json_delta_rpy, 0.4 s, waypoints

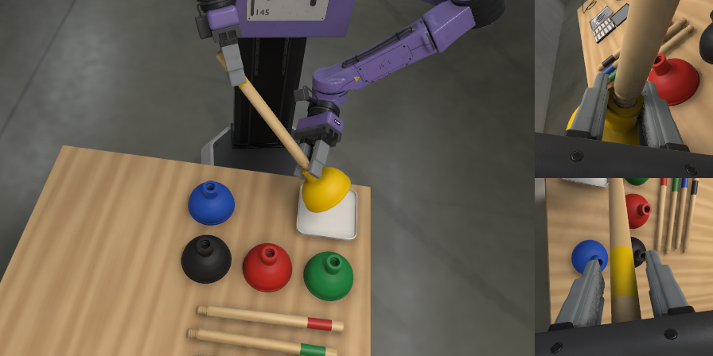R 463 -143 357, 49 22 -84, 86 6 51, 42. L 565 2 181, 91 -33 -24, -40 -58 -71, 31. Camera 1111 -182 990, -55 10 -83, 9 99 6

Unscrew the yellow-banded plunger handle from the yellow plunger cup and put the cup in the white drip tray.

{"right": {"position": {"x": -2.7, "y": -0.9, "z": 4.3}, "rotation": {"roll": -6.6, "pitch": 37.7, "yaw": -47.7}}, "left": {"position": {"x": 0.0, "y": 0.0, "z": 0.3}, "rotation": {"roll": -0.1, "pitch": 0.0, "yaw": 0.0}, "grip": 0.00}}
